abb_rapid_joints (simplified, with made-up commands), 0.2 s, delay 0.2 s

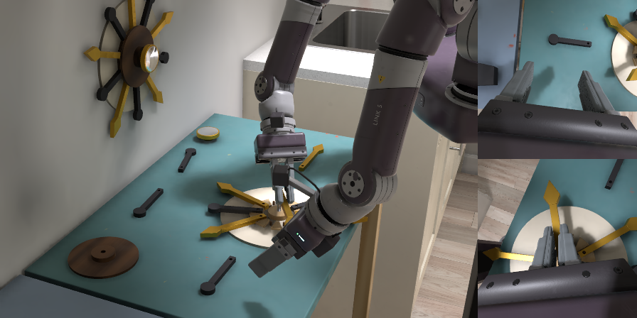R joints -20 32 77 52 80 40 30, 368 71 892, -8 64 -76, 99 12 0, 11. L joints 41 16 83 66 -90 -38 -156, 409 314 927, 56 -33 -76, -50 -87 1, 70. Torso joints 833. Base. Camera 482 1223 1550, -2 -89 -45, -100 2 1
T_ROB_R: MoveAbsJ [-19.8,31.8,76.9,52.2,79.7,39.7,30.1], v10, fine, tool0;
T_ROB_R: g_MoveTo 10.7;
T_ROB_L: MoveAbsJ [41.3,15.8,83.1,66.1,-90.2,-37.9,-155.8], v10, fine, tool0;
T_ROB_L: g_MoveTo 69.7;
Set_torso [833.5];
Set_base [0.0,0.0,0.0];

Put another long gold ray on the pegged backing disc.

T_ROB_R: MoveAbsJ [-25.3,41.6,72.5,45.6,80.6,39.4,31.5], v200, fine, tool0;
T_ROB_R: g_MoveTo 0.0;
T_ROB_L: MoveAbsJ [41.4,15.7,83.2,66.2,-90.2,-38.0,-155.9], v10, fine, tool0;
Set_base [0.0,0.3,0.0];
